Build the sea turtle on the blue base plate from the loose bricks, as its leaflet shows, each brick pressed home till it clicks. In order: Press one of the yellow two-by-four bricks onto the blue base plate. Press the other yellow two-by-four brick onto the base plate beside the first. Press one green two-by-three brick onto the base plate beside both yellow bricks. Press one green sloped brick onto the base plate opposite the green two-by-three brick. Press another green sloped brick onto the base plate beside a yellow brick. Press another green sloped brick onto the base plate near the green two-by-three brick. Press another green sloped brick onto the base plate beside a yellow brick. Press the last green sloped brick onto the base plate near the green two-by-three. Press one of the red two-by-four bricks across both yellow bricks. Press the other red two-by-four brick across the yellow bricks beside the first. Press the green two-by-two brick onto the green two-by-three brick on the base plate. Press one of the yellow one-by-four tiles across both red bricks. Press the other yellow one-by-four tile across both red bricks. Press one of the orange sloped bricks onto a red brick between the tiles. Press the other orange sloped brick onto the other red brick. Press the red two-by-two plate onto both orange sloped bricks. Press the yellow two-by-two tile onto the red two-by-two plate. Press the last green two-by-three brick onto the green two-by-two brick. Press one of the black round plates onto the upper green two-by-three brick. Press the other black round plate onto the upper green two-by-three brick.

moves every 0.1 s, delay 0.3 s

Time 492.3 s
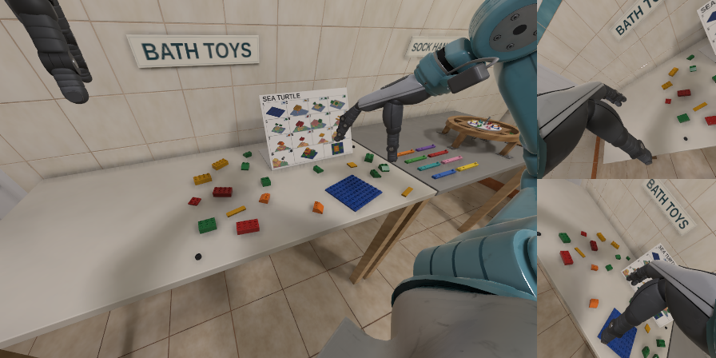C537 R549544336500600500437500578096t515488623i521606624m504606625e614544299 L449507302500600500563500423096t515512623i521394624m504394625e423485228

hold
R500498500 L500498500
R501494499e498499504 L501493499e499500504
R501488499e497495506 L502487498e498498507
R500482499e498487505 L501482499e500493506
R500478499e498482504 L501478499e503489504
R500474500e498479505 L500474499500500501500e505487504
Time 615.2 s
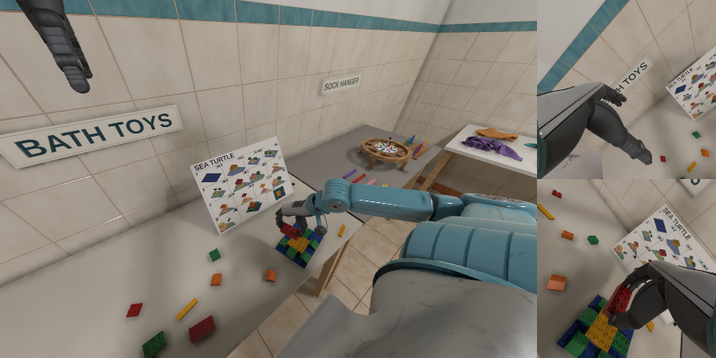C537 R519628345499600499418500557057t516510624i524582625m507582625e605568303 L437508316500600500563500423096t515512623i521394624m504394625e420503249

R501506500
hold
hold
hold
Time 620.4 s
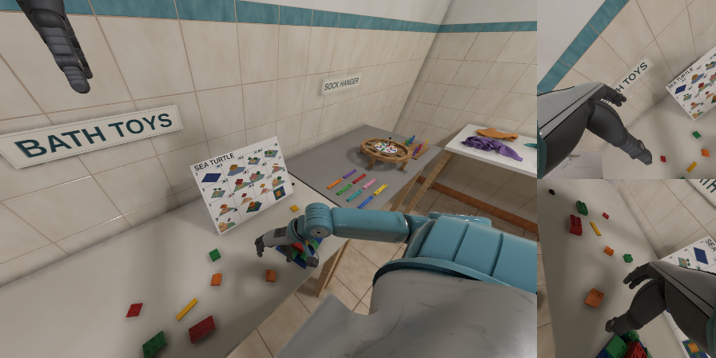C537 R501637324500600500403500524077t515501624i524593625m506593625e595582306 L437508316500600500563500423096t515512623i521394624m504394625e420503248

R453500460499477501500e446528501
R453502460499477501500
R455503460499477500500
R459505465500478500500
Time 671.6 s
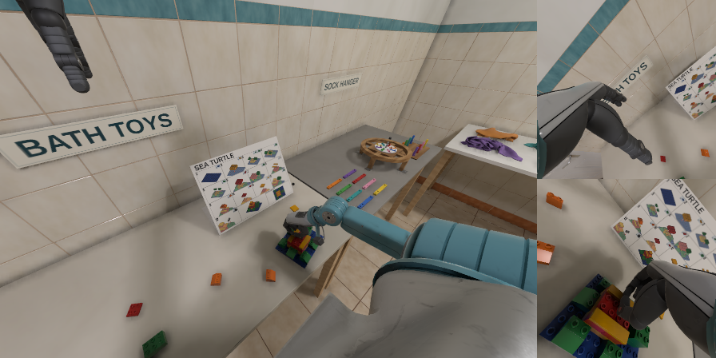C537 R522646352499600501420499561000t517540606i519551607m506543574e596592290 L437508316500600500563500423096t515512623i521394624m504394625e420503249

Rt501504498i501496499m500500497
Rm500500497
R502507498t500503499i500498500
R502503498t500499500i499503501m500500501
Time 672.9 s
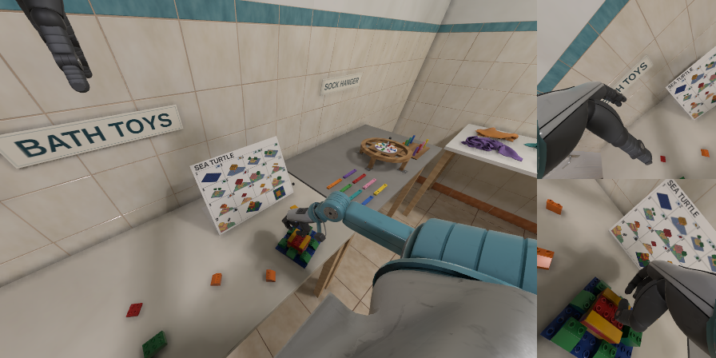C537 R523641351500600500420499561005t518533607i518561608m506543574e597590291 L437508316500600500563500423096t515512623i521394624m504394625e420503248

B504514487
B508528473
B512541462
B516550454
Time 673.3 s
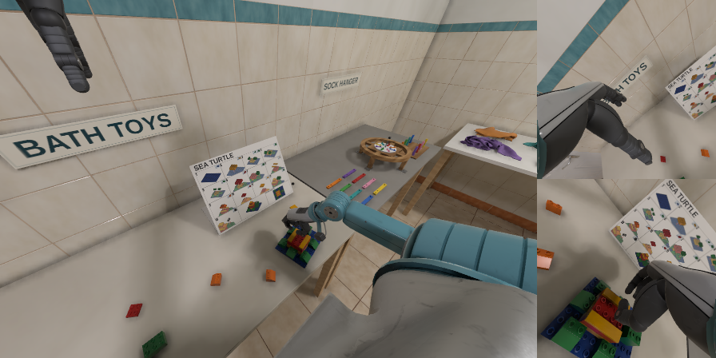C537 R522641351499600500420499561005t518533607i518561608m506543574e597590291 L437508316500600500563500423096t515512623i521394624m504394625e420503248

B517553451
B516551452
B514544458
B511533468
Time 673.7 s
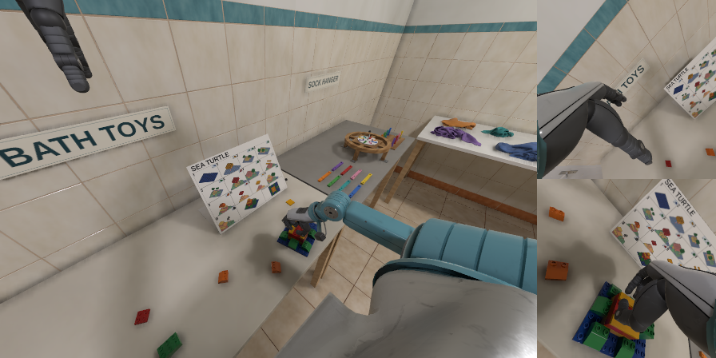C537 R523641351499600501420499560005t518533607i518561608m506543574e599590294 L437508316500600500563500423096t515512623i521394624m504394625e423503248

B506520480
hold
hold
hold
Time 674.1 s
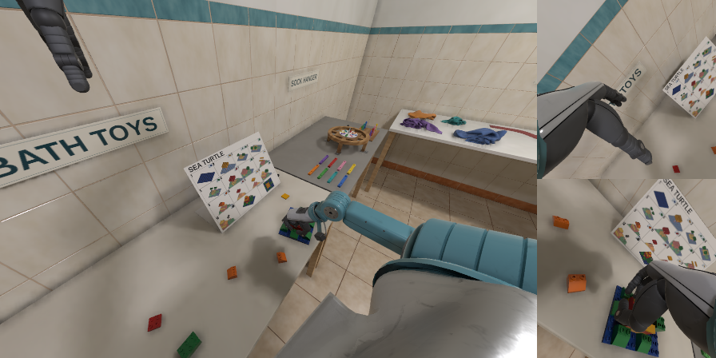C537 R523641352500600501420499561005t518533607i518561608m506543574e599590292 L437508316500600500563500423096t515512623i521394624m504394625e422503249

hold
hold
hold
hold
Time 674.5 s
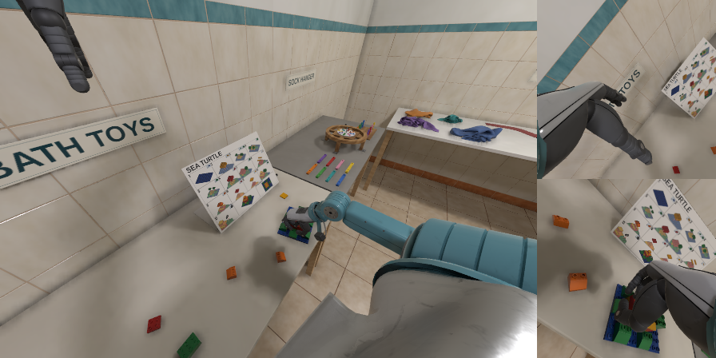C537 R522641351499600500420499561005t518533607i518561608m506543574e597590291 L437508316500600500563500422096t515512623i521394624m504394625e420503248

hold
hold
hold
Rt500498502i499502504
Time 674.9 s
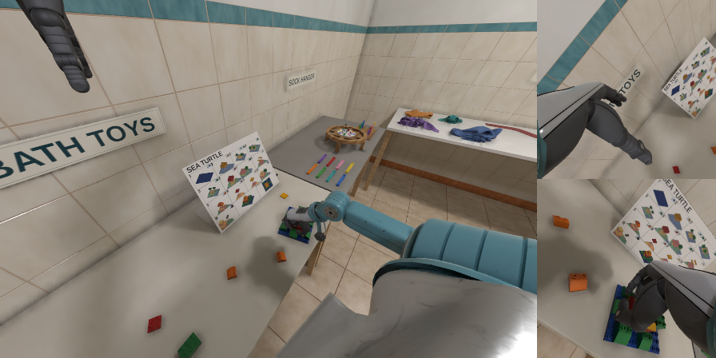C537 R523641351500600500420499561005t518533607i518561608m506543574e597590291 L437508316500600500563500423096t515512623i521394624m504394625e420503248

Rt500490511i497513513
Rt500477517i496529517
Rt499466514i497534511
Rt500468506i501527503
Rt498478500i501514499
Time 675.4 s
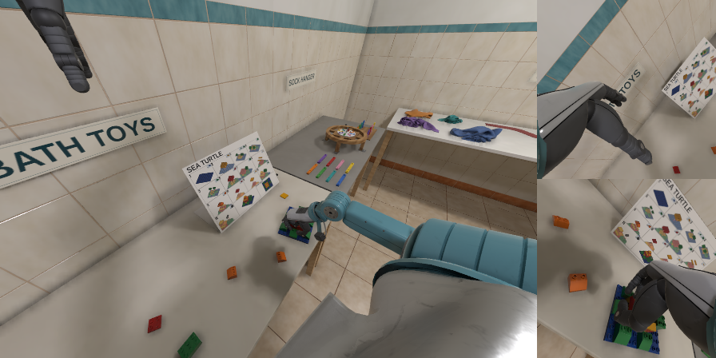C537 R523641351500600500420499561010t518529610i517566614m506543574e597590291 L437508316500600500563500423096t515512623i521394624m504394625e420503248

Ri501507498
Rt498496499
hold
Rt499500500i500499500
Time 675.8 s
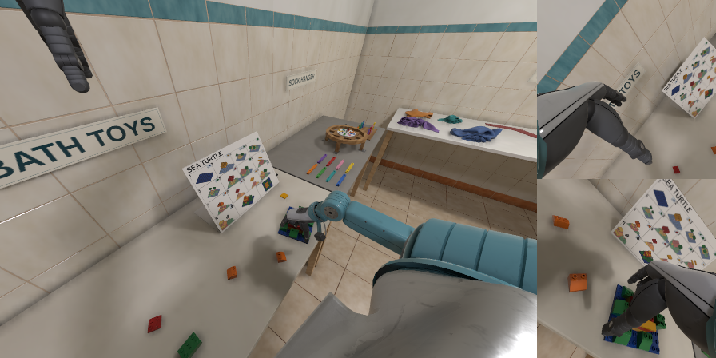C537 R523641351500600500420499561066t517492624i515603625m506543574e597590291 L437508316500600500563500423096t515512623i521394624m504394625e420503248

R499491500t500506501i500494500
R498479499t500511501i500490500
R493463496500502500500t500511501i500491500
R484449491500505500500t500512500i500490499
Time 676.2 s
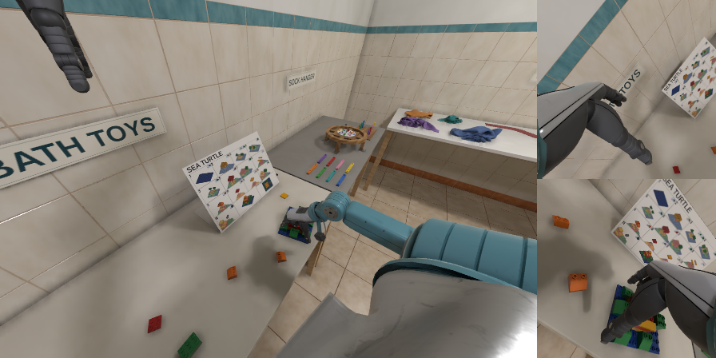C537 R523641351500600500420499561069t515488623i515601625m506543574e597590291 L437508316500600500563500423096t515512623i521394624m504394625e420503248

R471450483499509500500t500512500i500489500
R458461476499514500500t500512500i500489500
R449477472500517500500t500512500i500495500e451526527
R444491470500518500500t500504500i500495500e434536520
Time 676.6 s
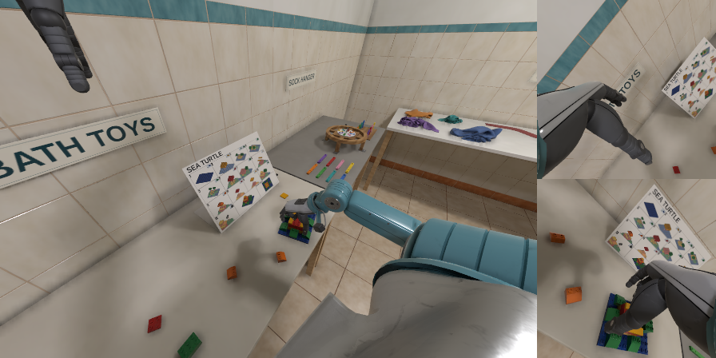C537 R519626349499600501423499563050t515501625i515589626m506543574e598587295 L437508316500600500563500423096t515512623i521394624m504394625e420503248

R443503469499518500500t500503500
R443513468500518500500t500502500i500498500
R446524469500517500500t500501500i500498500
R450532471500516500500i500500499
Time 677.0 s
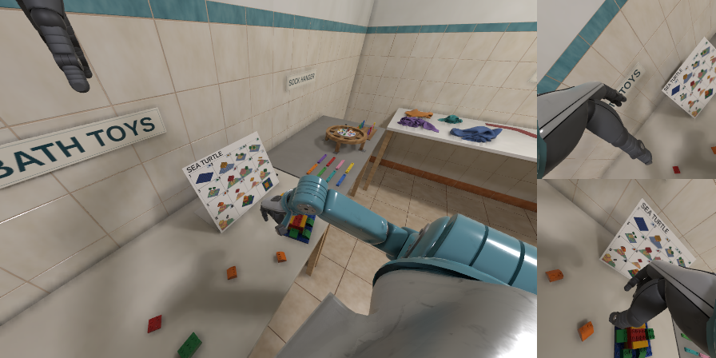C537 R498615338500600500440500580032t515514624i515579625m506543574e578597305 L437508316500600500563500423096t515512623i521394624m504394625e420503248

R461539478500513500500t500501500i500501500
R474542485500508500500t500502500i500501500
R486536492500504500500
R495524497
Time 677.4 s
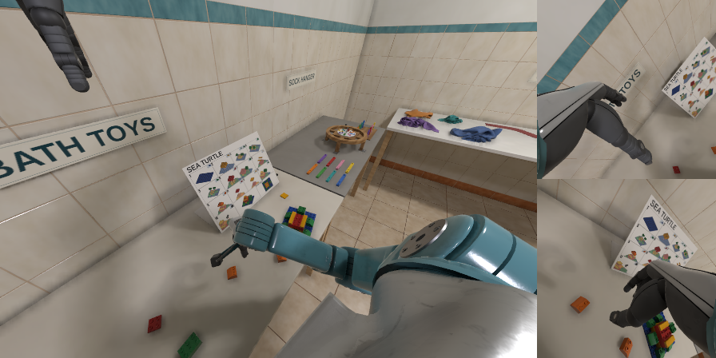C537 R473626323500600500465500594029t515515625i515576625m506543574e546611297 L437508316500600500563500423096t515512623i521394624m504394625e420503248

R499513499
hold
hold
hold
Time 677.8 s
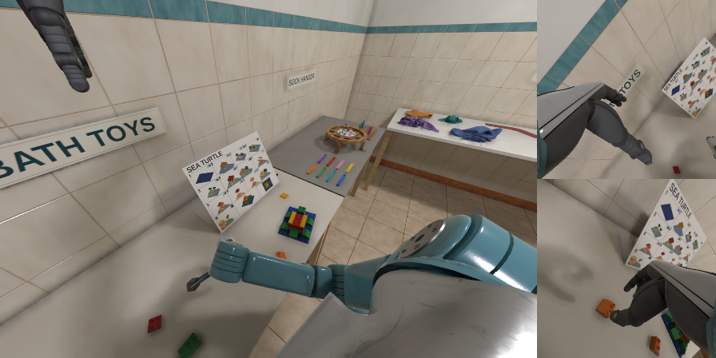C537 R467639320501600500470500595028t515517625i515577625m506543574e544613292 L437508316500600500563500423096t515512623i521394624m504394625e420503248

hold
R501508501500501500500e504499501
R502516501e507500499
R503521500500501501500e507501496
R502522500500502501500e507502495
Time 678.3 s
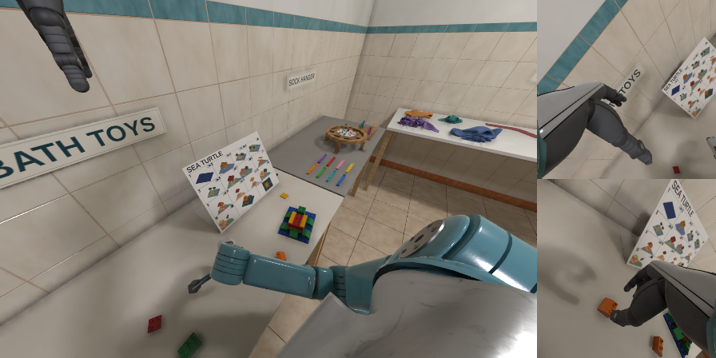C537 R467640320500600500470500595028t515517625i515577625m506543574e545613292 L437508316500600500563500423096t515512623i521394624m504394625e420503248

R501518501
R501513501t500503500i500497500
R500507500t500502500i500498500
R500503500t500507499i501494499m500500499
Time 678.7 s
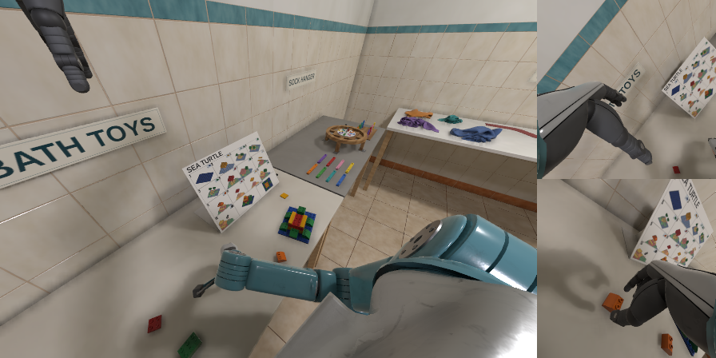C537 R468649321499600500473500596028t515517625i515577625m506543574e548613290 L437508316500600500563500423096t515512623i521394624m504394625e420503248

Rt500503500i500497500m500500501
Rt500504500i500496500m500501500
Rt499500500i500500501m500500501
Rt500504500i500496500
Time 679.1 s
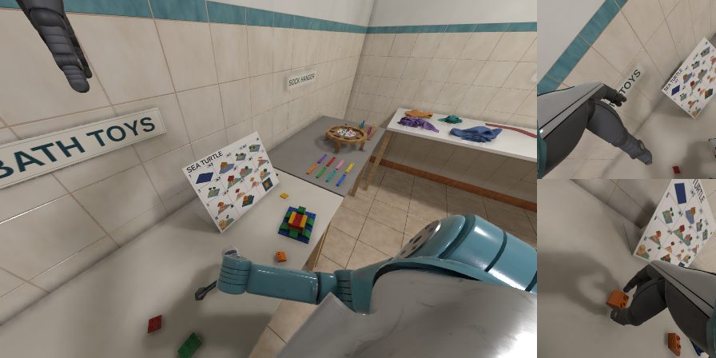C537 R468652321499600500473500596024t516520624i515574625m506543574e548613290 L437508316500600500563500423096t515512623i521394624m504394625e420503248

Rt500504500i500496500
Rt500504500i500495500
Rt499500500i500499500
Rt500505499i500494499m500500499
Rt501511497i501489497m500500497
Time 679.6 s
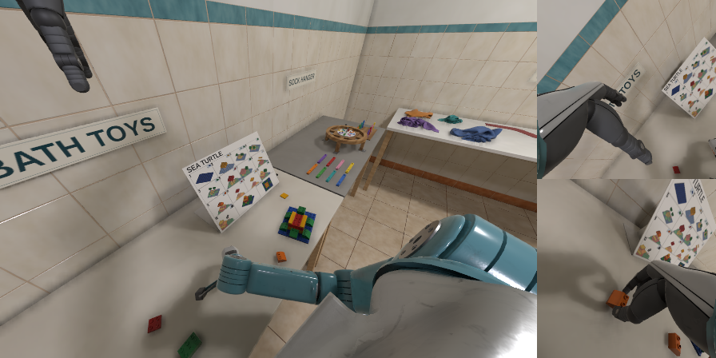C537 R468652321499600500473500596017t515525624i515569625m507543574e548613290 L437508316500600500563500423096t515512623i521394624m504394625e420503248

Rt502514496i502486496
Rm500500497
Rt501515496i502486496m500500497
Rm500500497
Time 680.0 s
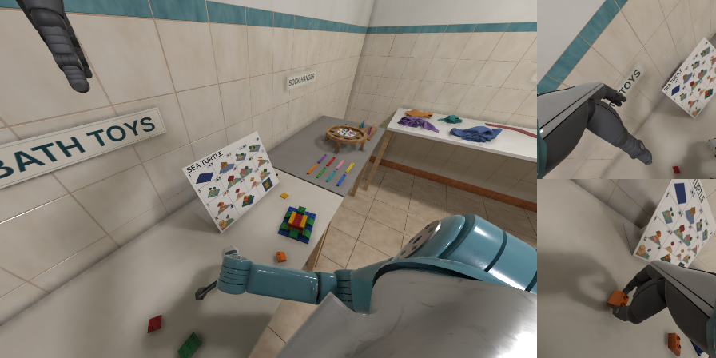C537 R468652321499600500473500596015t515526624i515568625m507543573e548613290 L437508316500600500563500423096t515512623i521394624m504394625e420503248

Rt501514497m500500497
Rm500500497
R500498500
R500489500m500500497
R501477501
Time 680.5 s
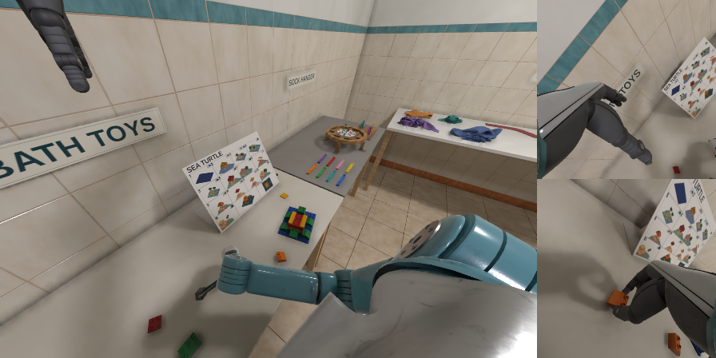C537 R468652321499600500473500596014t515526624i516567625m507543568e548613290 L437508316500600500563500423096t515512623i521394624m504394625e420503248

R506461505500498500500
R513450510500495499500m500501498
R523451518500490499500e517487527
R532459525500485500500e533482531
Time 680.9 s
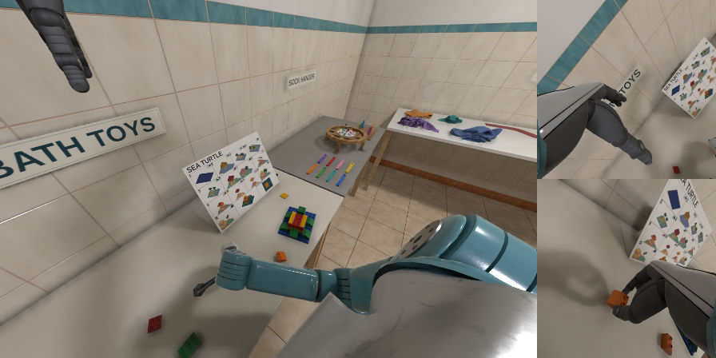C537 R469644321499600500472500596014t515526624i516567625m507543565e547613291 L437508316500600500563500423096t515512623i521394624m504394625e420503248

R540471532500482500500e549476528
R545482535500480499500
R547490536500479499500
R548497536499479500500
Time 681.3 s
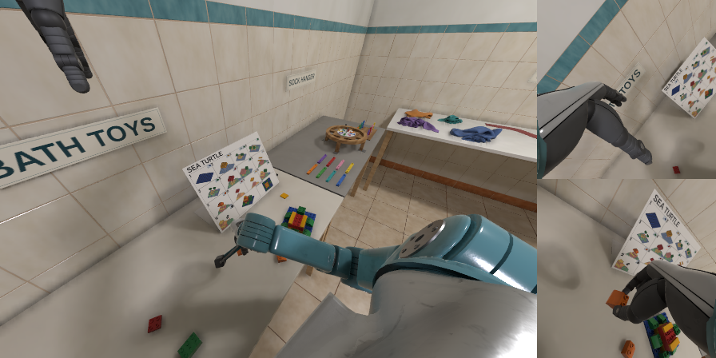C537 R480625330499600500456499590015t515526624i516567625m507544563e555608301 L437508316500600500563500423096t515512623i521394624m504394625e420503248

R548503537499479500500
R547508537500479500500
R546512536500479500500e535457500
R544516535500480500500e522467501
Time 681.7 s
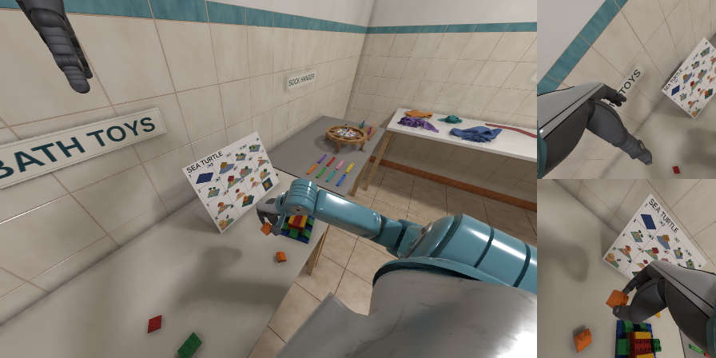C537 R500622346500600500430500571015t515526624i516567625m507544563e583592308 L437508316500600500563500423096t515512623i521394624m504394625e420503248

R537521530500482501500
R529524523501486501500
R517522513501492500500
R507516505
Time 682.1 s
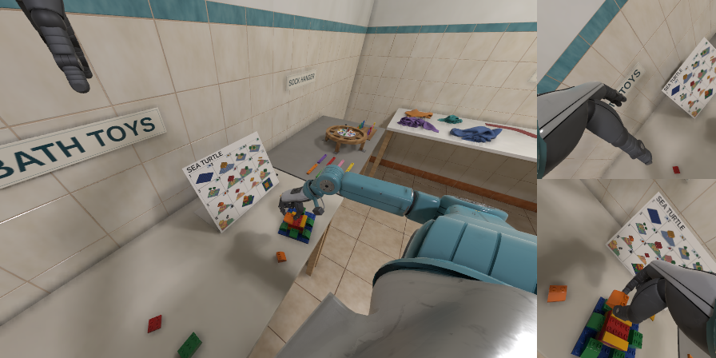C537 R520628361500600500412500547015t515526624i516567625m507544563e599573309 L437508316500600500563500423096t515512623i521394624m504394625e420503249

R502508501
hold
hold
hold
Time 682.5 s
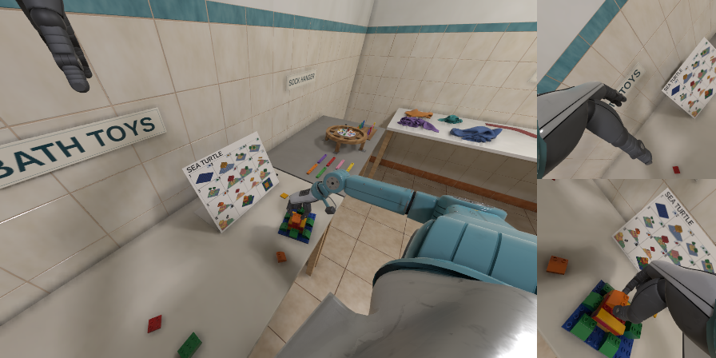C537 R527636366500600501408499538015t515526624i516567625m507544563e599573309 L437508316500600500563500423096t515512623i521394624m504394625e420503248

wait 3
R502504500499500500500
R504508500
R504508500
R501506500
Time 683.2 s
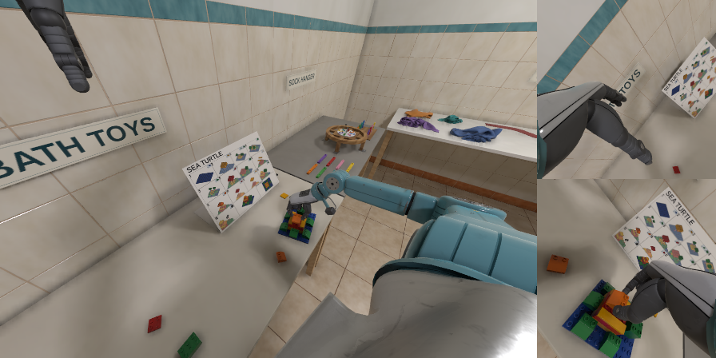C537 R527636366500600501408500538015t515526624i516567625m507544563e599574309 L437508316500600500563500423096t515512623i521394624m504394625e420503248

hold
hold
R499501500
hold
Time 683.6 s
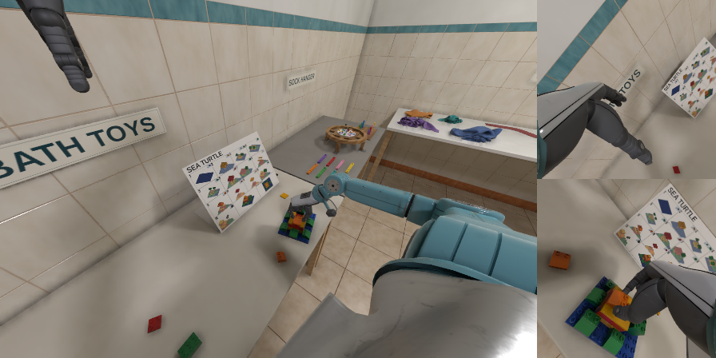C537 R528639366500600500408500538015t515526624i516567625m507544563e598575308 L437508316500600500563500423096t515512623i521394624m504394625e420503248

R499501501
hold
R500500500
R500501499
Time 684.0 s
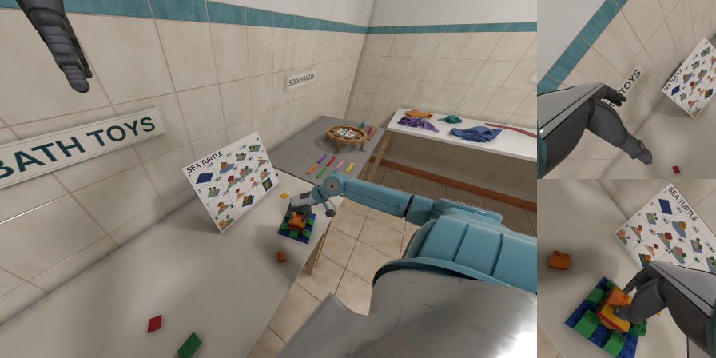C537 R527639366500600500408500538015t515526624i516567625m507544563e598575309 L437508316500600500563500423096t515512623i521394624m504394625e420503248

hold
R501501500
R501501501
hold
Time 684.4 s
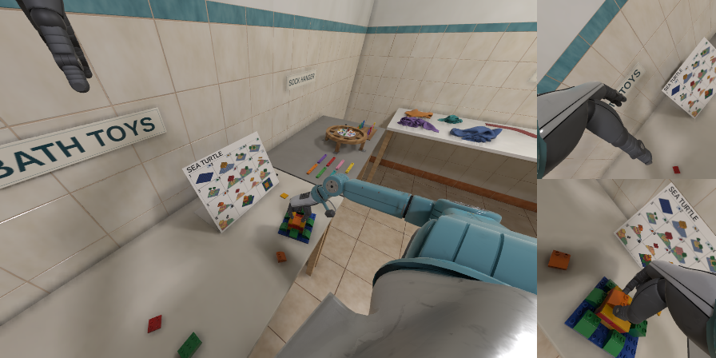C537 R527640366500600500408500538015t515526624i516567625m507544563e598575309 L437508316500600500563500423096t515512623i521394624m504394625e420503248

R500501501
hold
R500501500
hold
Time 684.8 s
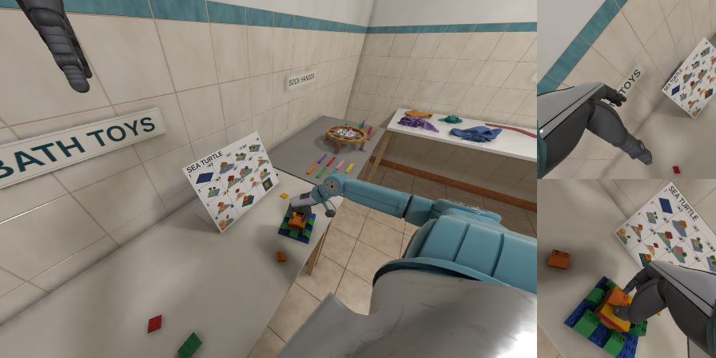C537 R528640367500600500408500538015t515526624i516567625m507544563e598576309 L437508316500600500563500423096t515512623i521394624m504394625e420503248

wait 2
R500500499
R500500498
hold
R500501500
R501501502
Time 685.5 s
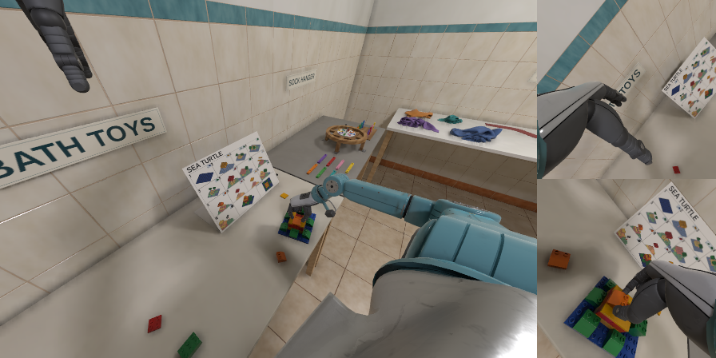C537 R528640367500600500408500538015t515526624i515567625m507544563e598576308 L437508316500600500563500423096t515512623i521394624m504394625e420503248

R500501501
hold
hold
hold
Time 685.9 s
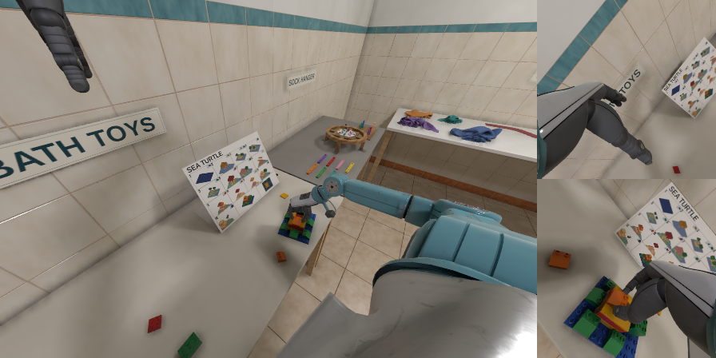C537 R528640367500600500408500538015t516526624i516567625m507544563e598576309 L437508316500600500563500423096t515512623i521394624m504394625e420503249

R500502499
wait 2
R500505500t502524492i503478493
R500509500t503535486i505468486
R500511499t504535486m500501500
R499512499i505467486
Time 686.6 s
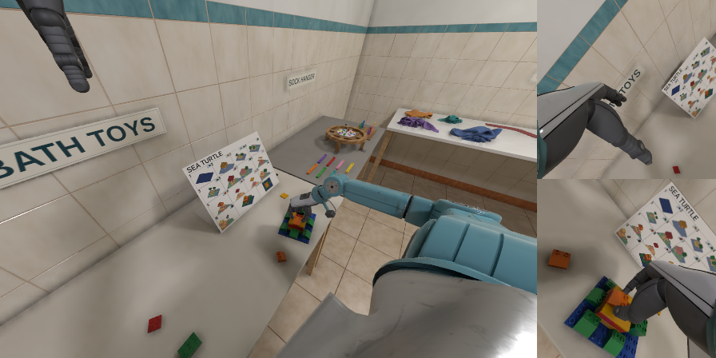C537 R528640367500600500408500538015t515526624i515567625m507544563e598576308 L437508316500600500563500423096t515512623i521394624m504394625e420503249

hold
hold
hold
R501506498t501519495i501483495
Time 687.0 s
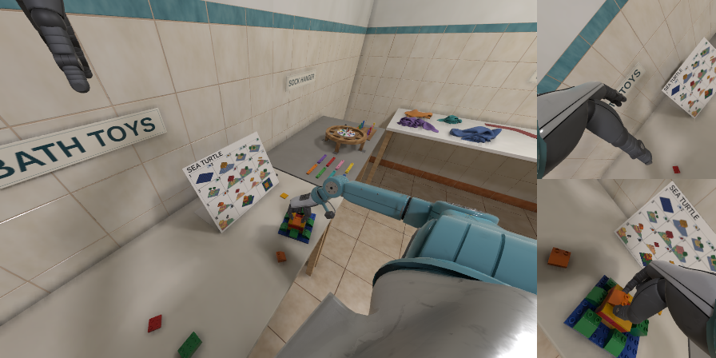C537 R527641367500600501408499538014t516527624i517566625m507545563e597577309 L437508316500600500563500423096t515512623i521394624m504394625e420503249

R501502498499499500500t500501500i500500501
R500501499t500499500i501500500
Rt500499500i501501500
Rt500498499i500501499
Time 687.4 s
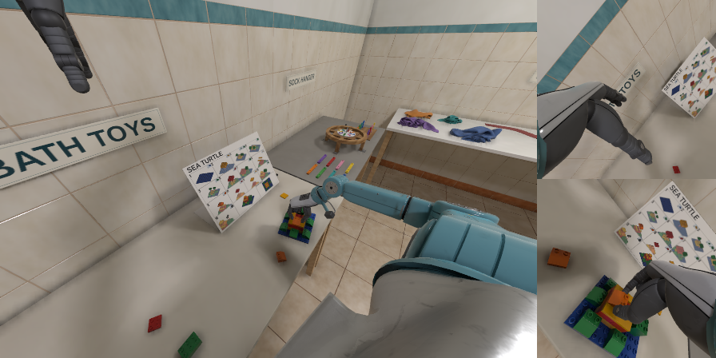C537 R528641367500600500408500538015t515526624i516567625m507545563e597577309 L437508316500600500563500423096t515512623i521394624m504394625e420503249

Rt500498500i500501500
Rt500496500i500503500
R500498500t500496500i500504500
R500488499t500494500i500509500m500499505
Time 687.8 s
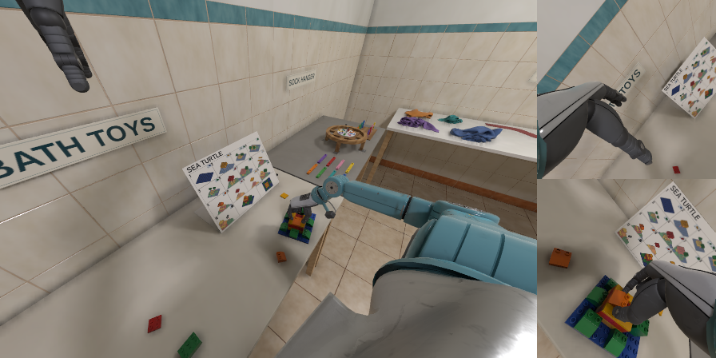C537 R528641366500600500407500538019t515524624i516569625m507545563e597576308 L437508316500600500563500423096t515512623i521394624m504394625e420503248

R498477497500502500500i499506500m500498507
R492475485499512499500i499502500m500498508e510493492
R485478472499523499500m500500506e508510480
R482487465500529500500e501527472
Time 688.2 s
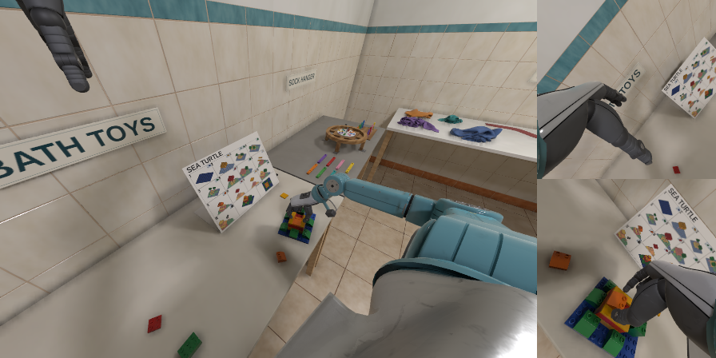C537 R527637366500600500407500538027t515519624i516576625m507544566e598575308 L437508316500600500563500423096t515512623i521394624m504394625e420503248

R481498462500532500500m500501502e491540469
R480507462500534500500
R479511463500534500500
R481513466500531501500
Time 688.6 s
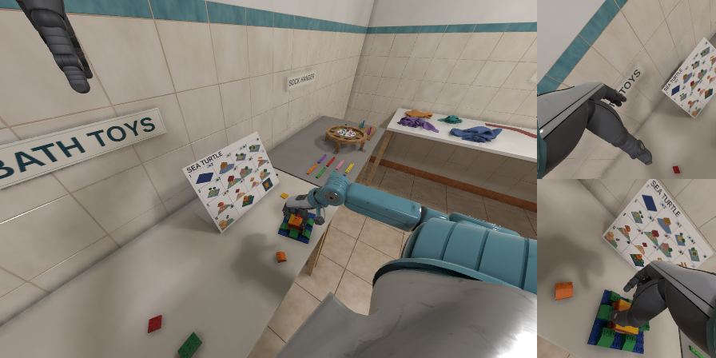C537 R520631352501600499430501571028t515517624i515576625m507544573e599584298 L437508316500600500563500423096t515512623i521394624m504394625e420504249

R484515472501526500500i500501500
R489515481501517500500
R494513490500508500500
R499509496
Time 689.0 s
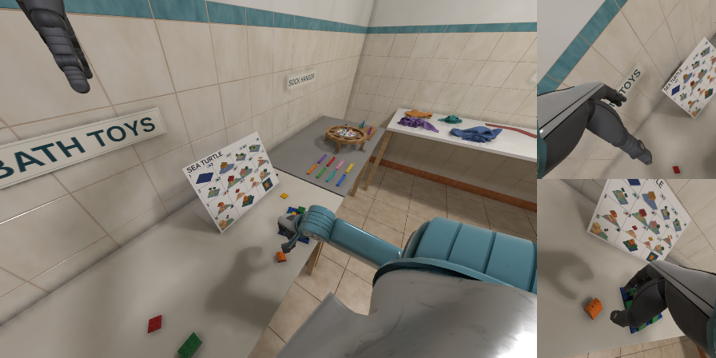C537 R513636338499600499465501594029t515517624i515576625m507544574e589599287 L437508316500600500563500423096t515512623i521394624m504394625e420503249

hold
hold
hold
hold
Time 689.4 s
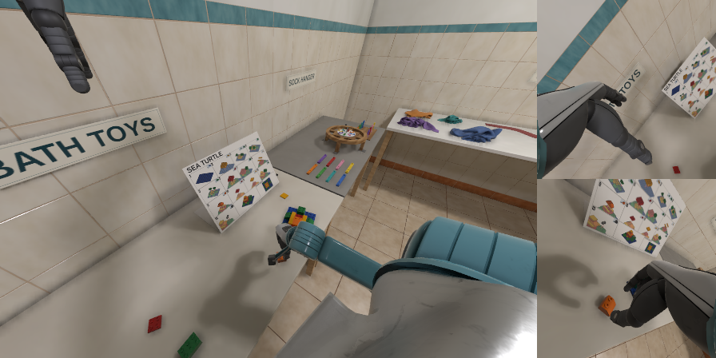C537 R510640334499600499476501597029t515517624i515577625m507544574e582606280 L437508316500600500563500423096t515512623i521394624m504394625e420503249

hold
R499508501501501500500
R498516502501502499500
R497521501
R498522501501501500500
R499518501
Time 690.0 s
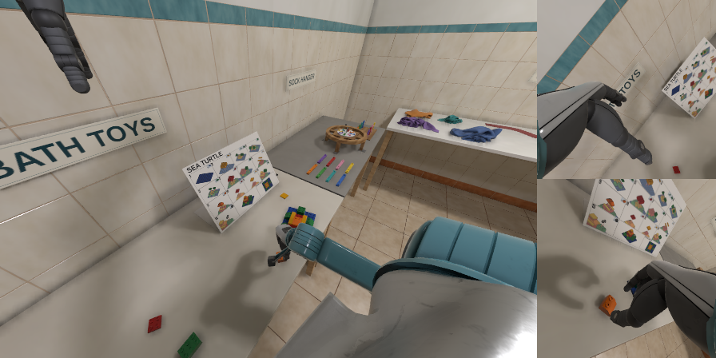C537 R510642334499600500477500597029t515517624i515577625m507544574e582606280 L437508316500600500563500423096t515512623i521394624m504394625e420503248

R500512500t500503500i500498500
R500507500t500505500i500496500
Ri500496500
R500501500t500503500i500497500
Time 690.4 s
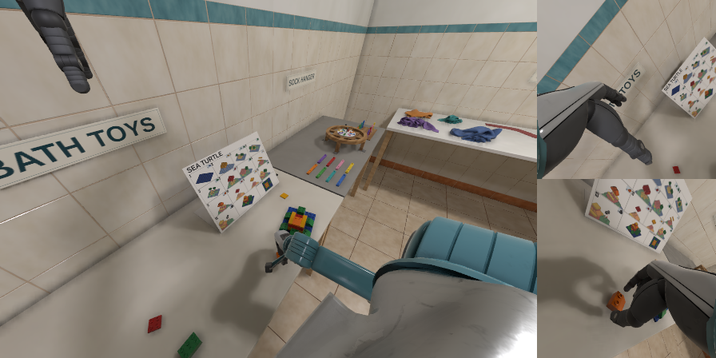C537 R509651335500600501478499598029t515517624i515577625m507544574e580607277 L437508316500600500563500423096t515512623i521394624m504394625e420504249

Rt500501500
Rt500503500i500496500
Rt500503500
Rt500504500i500496500
Rt500503500i500496500
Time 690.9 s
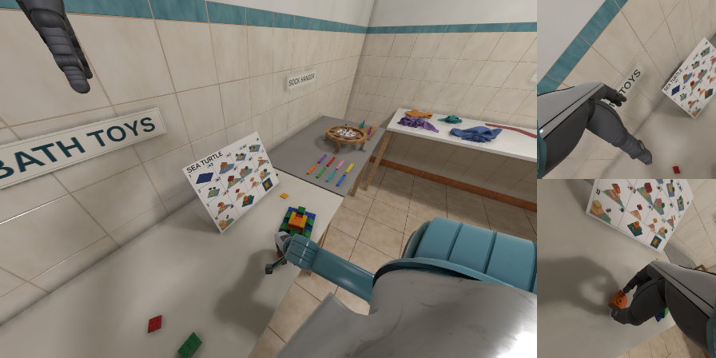C537 R509652335500600501478499598022t515521624i515572625m507544574e580607276 L437508316500600500563500423096t515512623i521394624m504394625e420503249

Rt500504500i500496500
Rt500502499i500497499
Rt500508498i501492498m500500498
Rt501513497i502487497m500500497
Rt501513497i502488497m500500497
Rt501514497i501487497m500500497
